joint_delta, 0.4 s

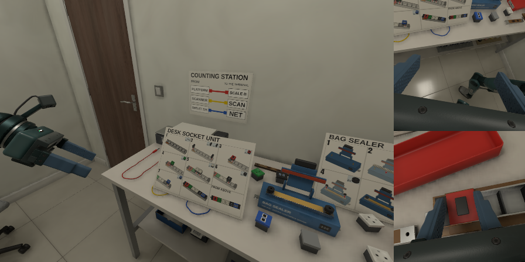R joints 105 137 -115 86 -86 33 -22, 145 -762 81, 56 -40 -73, -57 -82 2, 41. L joints 58 58 -27 102 -68 89 -17, 455 225 342, 15 -74 -66, -89 -40 24, 110. Torso joints 402. Base. Camera 121 -8 564, 91 -8 -41, -9 -100 0

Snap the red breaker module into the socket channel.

R500500500500500500500489 B500500500
